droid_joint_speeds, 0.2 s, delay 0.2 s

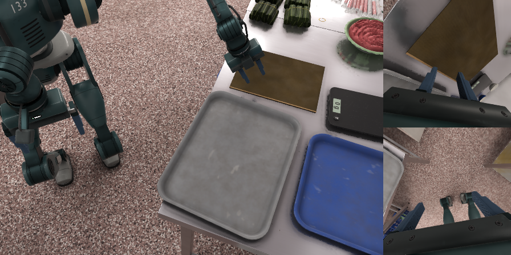R joints 111 2 -91 67 -70 98 -114, 479 44 237, 0 0 -100, 0 -100 0, 110. L joints -5 117 -33 96 82 -40 4, 365 665 66, 23 44 -87, 14 87 48, 45. Torso joints 263. Camera 943 154 833, -51 25 -83, 42 91 2

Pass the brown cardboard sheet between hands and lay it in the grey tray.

[0.00, 0.00, 0.00, 0.00, 0.00, 0.00, 0.00, 0.00, 0.10, -0.10, -0.42, -0.29, -0.01, 0.41, -0.65, 0.59, 0.000]
